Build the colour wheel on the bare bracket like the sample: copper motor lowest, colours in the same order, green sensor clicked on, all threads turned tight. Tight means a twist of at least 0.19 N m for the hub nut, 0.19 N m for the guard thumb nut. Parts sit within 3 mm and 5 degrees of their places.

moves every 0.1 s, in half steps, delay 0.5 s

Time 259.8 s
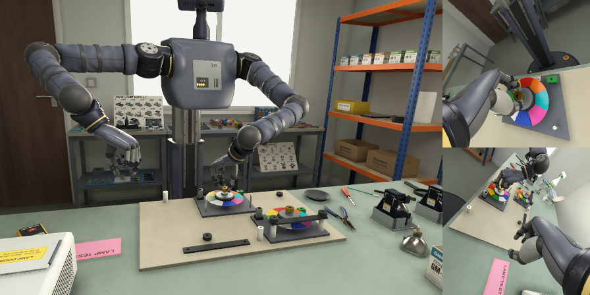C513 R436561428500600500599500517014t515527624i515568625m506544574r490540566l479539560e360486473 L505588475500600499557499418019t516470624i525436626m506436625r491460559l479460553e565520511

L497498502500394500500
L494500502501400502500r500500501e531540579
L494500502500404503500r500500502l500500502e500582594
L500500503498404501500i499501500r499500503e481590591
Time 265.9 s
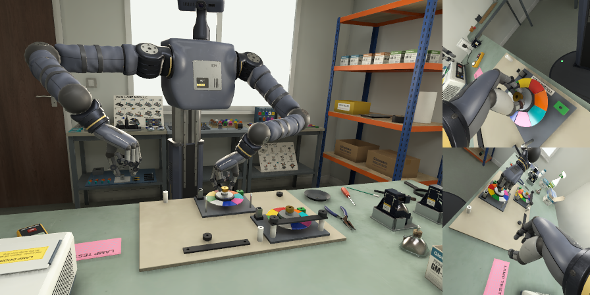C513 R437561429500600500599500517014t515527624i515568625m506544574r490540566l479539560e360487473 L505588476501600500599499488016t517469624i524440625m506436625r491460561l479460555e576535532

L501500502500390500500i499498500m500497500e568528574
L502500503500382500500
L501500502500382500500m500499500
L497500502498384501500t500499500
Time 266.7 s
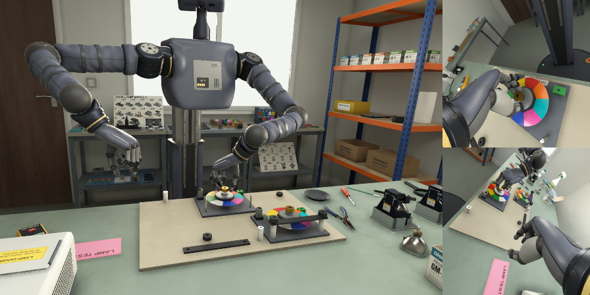C513 R437560429500600500599500517014t515527624i515568625m506544574r490540566l479539560e360486473 L506588476501600500595499470024t518474624i524435626m506433626r491460562l479460555e574533527

L496502501500384500500t498495500i500507500m500506500
L497500500499382498500
L498500501499442498500t499495500i500507500m501506500
L500500500500538497500t500499500i500503500m500502499
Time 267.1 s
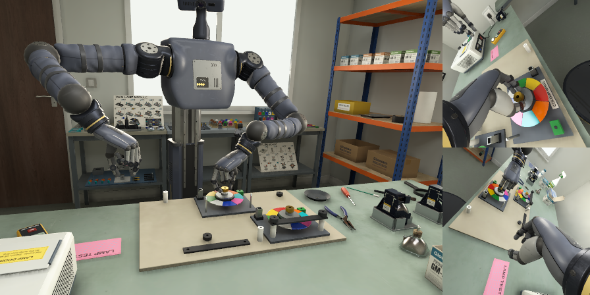C513 R436561428500600500599500516014t515527624i515568625m506544574r490540566l479539560e360486473 L505588476500600500580500560026t517473624i524433626m506432626r491460562l479460556e576546550

L503504500502598496500t501494498i499504498m500506497r500499499l500500499
L506502501502614499500t501487496i499506498m499508496r500500497l500500497
L506502501501614502500t501482494i498508497m500509496l501500497
L504500499500612500500t499483495i498509497r500500497e541436425
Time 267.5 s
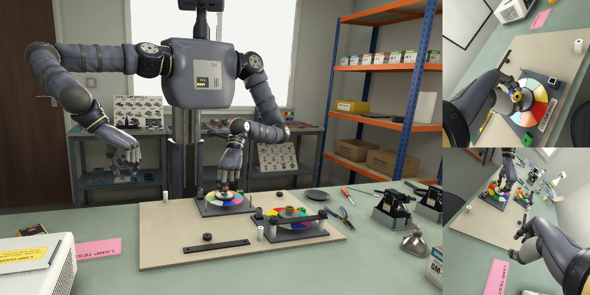C513 R436561428500600500599500517014t515527624i515568625m506544574r490540566l479539560e360486473 L504588476499600499512501599019t515471625i524438626m506435627r490460566l479461560e560558560

L503500498500612500500m500509497r500500497l501499497
L502500496501614502500
L502500496501616502500r500500497
L501500494500620500500r500499497l500500498
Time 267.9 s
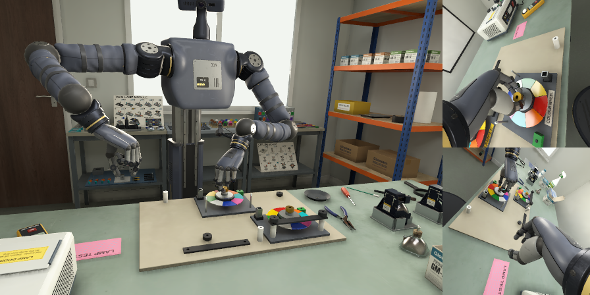C513 R437561428500600500599500517014t515527624i515568625m506544574r490540566l479539560e360486473 L505588476500600500571500570016t517469624i524439626m506436625r490460565l479461558e577544549

L499500496500622500500t499489497i499506498m500506498r500500499
L499500496500622500500t500498500i500502500m500502500r500500501l500500501
L496498495502608499500t500501500i500499500m500499500
L498498497502562499500t499502500i500498500m500498500
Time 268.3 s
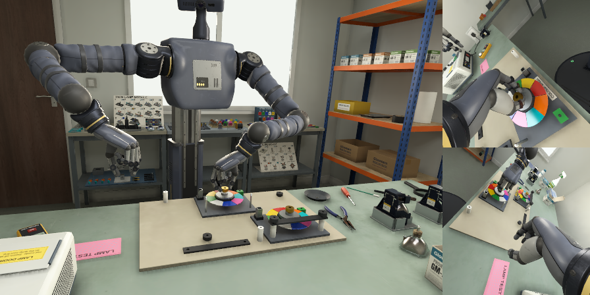C513 R437561429500600500599500517014t515527624i515568625m506544574r490540566l479539560e360486473 L505588476500600500600500495016t517469624i524440625m506437626r490460561l479460555e576535531

L499500498503522500500t498503499i499497499m500496499
Lt499504499i499497499m500496499
L498498501500502500500m500497500
Lt500501500
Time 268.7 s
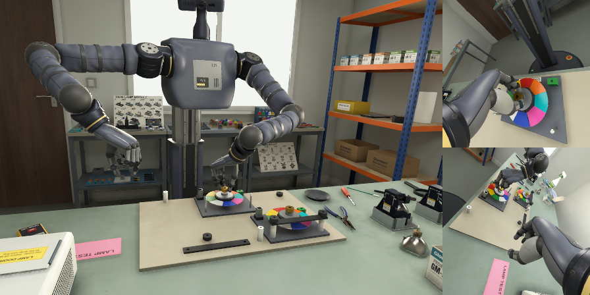C513 R437561429500600500599500517014t515527624i515568625m506544574r490540566l479539560e360486473 L506588476500600499560499420017t518470625i524438626m506436626r490460560l479460554e562528514

L500500500t499500500i500498500r500500502l500500502
L500500500500486500500r500500503
L501500502500440500500t498500500r500499503
L501500502500400500500r500500502l500500502
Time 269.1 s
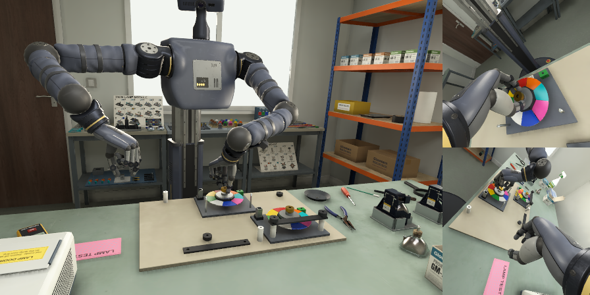C513 R437561428500600500599500517014t515527624i515568625m506544574r490540566l479539560e360486473 L506588475500600500545500410025t517474624i524434625m506432625r490460561l479460555e559527512

L502502503500382500500r500500502e574532582
L502500503500380500500
L500500503498382501500l501500501
L497500502498386501500e535538594
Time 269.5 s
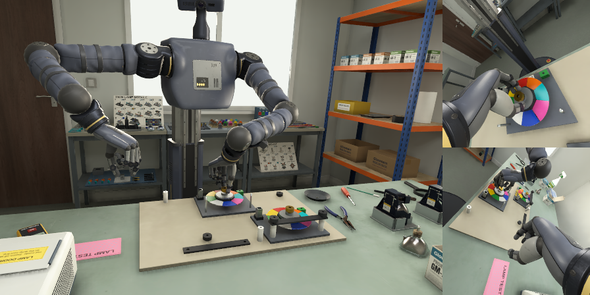C513 R436561428500600500599500517014t515527624i515568625m506544574r490540566l479539560e360486473 L505588475500600500548500412027t517474624i524432625m506431626r490460563l478460557e560528512

L497498502500388503500e506552595
L498500501498390501500
L498500501500388500500e464562579
L498500501500386500500t500499500i500502500m500503499l500501501
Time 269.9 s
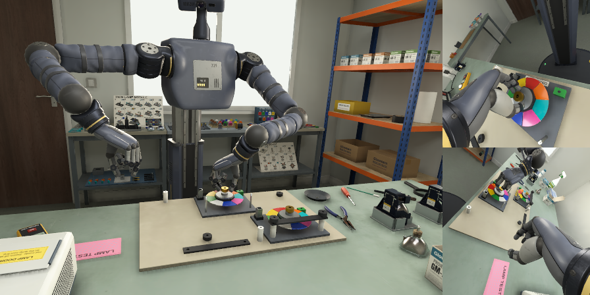C513 R437561429500600500599500517014t515527624i515568625m506544574r490540566l479539560e360486473 L506588476501600500599499485028t515475624i524432625m506431626r490460565l478460558e577536533

L497500500499384498500t500496500i500504500m500506499
L499498498498388497500i500504500
L500498500499460498500i500504500m500499500
L500500500499554498500t500497500i500504500m500498500
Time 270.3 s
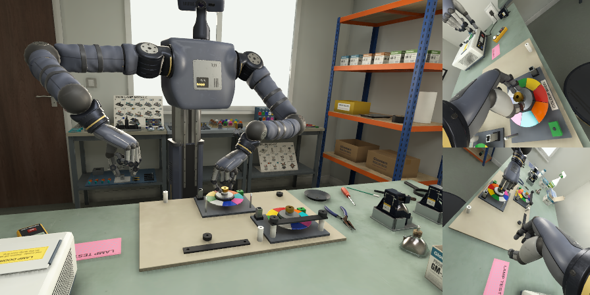C513 R437561428500600500599500517014t515527624i515568625m506544574r490540566l479539560e360486473 L505588476500600501578500563028t515475624i524432625m506431626r490460566l479460559e574547552

L504504499499604498500t500497500i500504500
L506502501500614500500t499501500i500505500
L504500499500614500500t499500500i500501500
L500498497500612500500t500494499i499504499m500503499r500500499l500499499e533440423
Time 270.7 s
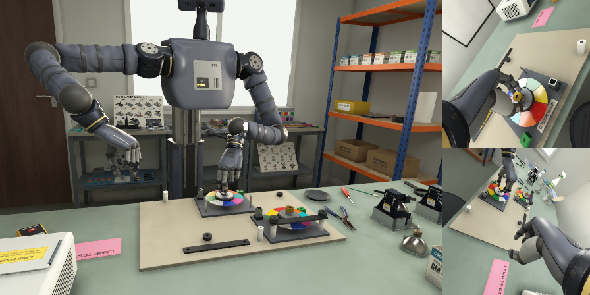C513 R436561428500600500599500517014t515527624i515568625m506544574r490540566l479539560e360486473 L505588476499600500515500599022t515472624i524435625m506435625r490460566l479461560e559558560

L500498497501612502500t501487496i499507497m500506498r500500497l501500497
L502498499501618502500t501482494i498510496m500508497
L502498496501622502500t500483495i499508497r500500497l501500497
L500498497501622502500i498509497m500507497r500500497l501500497
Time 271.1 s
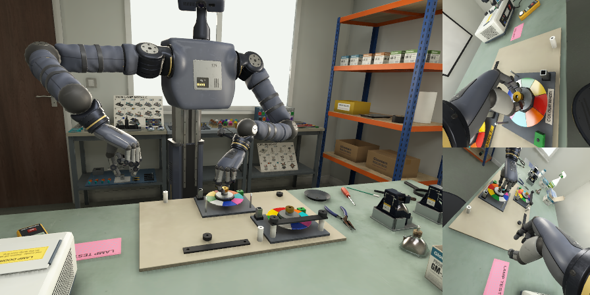C513 R437561429500600500599500517014t515527624i515568625m506544574r490540566l479539560e360486473 L505588476501600500574500567020t516471624i524438626m506433625r490460566l479461560e577544548

L498498497500622500500t499492498i499505499m500504499r500500499l500500499
L496498498500622500500t500501500i500501500m500501500r500500501l500500501
L497496500500568500500t500502500i500499500m500498500
L497498500500474500500t499503500i500498500m500497500
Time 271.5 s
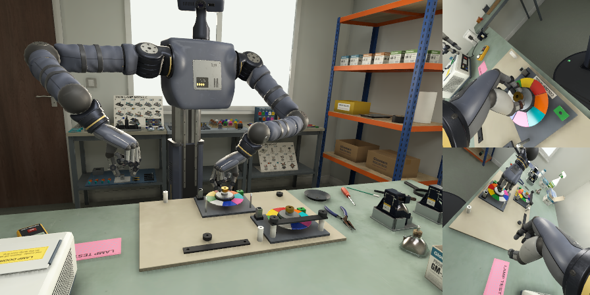C513 R436561429500600500599500517014t515527624i515568625m506544574r490540566l479539560e360486473 L505588476501600500600499500017t517469624i524439625m506435624r490460563l479461558e577537535

L501500502500406500500r500500501l500500501
L502500503501384502500m500499500
L502500503501382502500m500501500e561530589
L498500501500384500500
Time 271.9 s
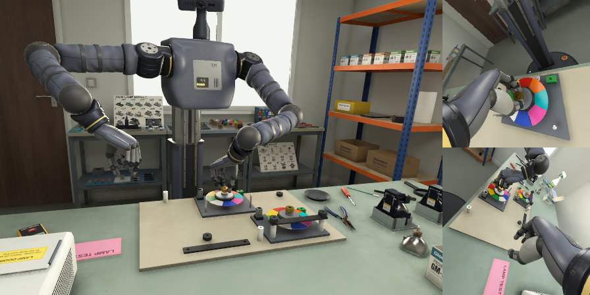C513 R436561428500600500599500517014t515527624i515568625m506544574r490540566l479539560e360486473 L506588475500600499562499422018t518470624i524438626m506435625r490460562l479461556e563530516

L496500501500388500500i500497499
L497500502498392501500
L498500504498394501500e493546575
L498500501500394500500t499500500r500500501l500500501
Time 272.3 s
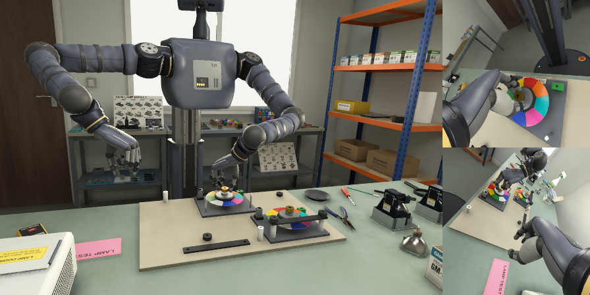C513 R437561429500600500599500517014t515527624i515568625m506544574r490540566l479539560e360486473 L506588476500600500595500470023t517473624i524436626m506432625r490460563l479461557e574536531

L498500501500392500500t498498501i499501501m500502501r500499503l500500502
L496500501500386500500t498496501i499503501m500499501
L497502500500392500500t499495500
L498502501500470497500t500494500i500506500
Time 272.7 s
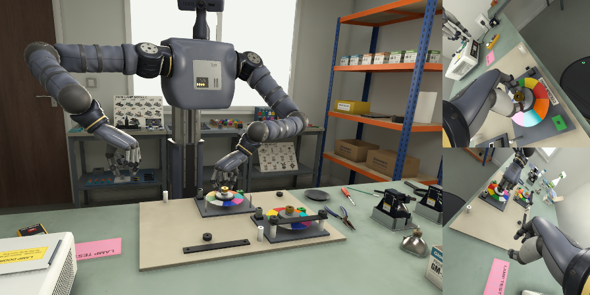C513 R436561428500600500599500517014t515527624i515568625m506544574r490540566l479539560e360486473 L505588476500600500586500550024t517473624i524433625m506434625r490460564l479461558e578543548

L500502500500562497500t500498500i500506500
L506502498500608497500i500506500
L506502498502616499500t500499499
L506502498502612499500t499490497i500503498m500504498r500500499
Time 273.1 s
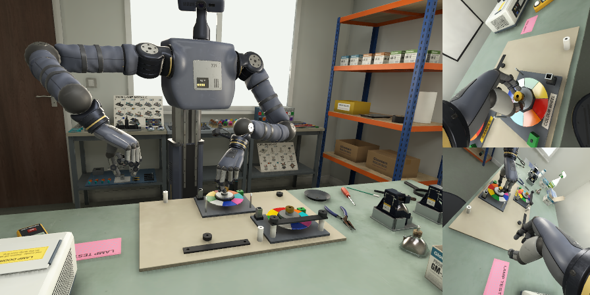C513 R437561428500600500599500517014t515527624i515568625m506544574r490540566l479539560e360487473 L505588476499600500522500597022t515471625i523434626m506434626r490460566l479461559e562557559

L503500498500608500500t500483495i499506498m500507498r500500497l500500498e526440428
L500500497501608502500t500478493i498509496m499509497l501500497
L500498497501612502500t500480494i498510497m499507498r500500497
L499498496501618502500r499500497l501499497
